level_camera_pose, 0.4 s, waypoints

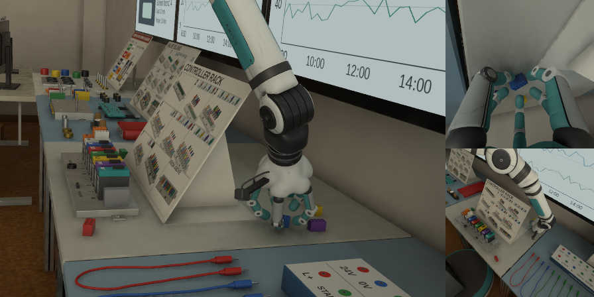R 148 351 968, 13 87 47, 23 -49 84, 39, tips 0 -28 146, 29 -9 147, 16 22 146, -16 22 147, -28 -9 147. Base. Camera 1160, 2 24 97, 100 -9 0
R537588492513587547523451584039t500500500i500500500m500500500r500500500l500500500 B500500500

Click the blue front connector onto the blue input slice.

R537587492513587547522451584040t500499501i498501500l502501500
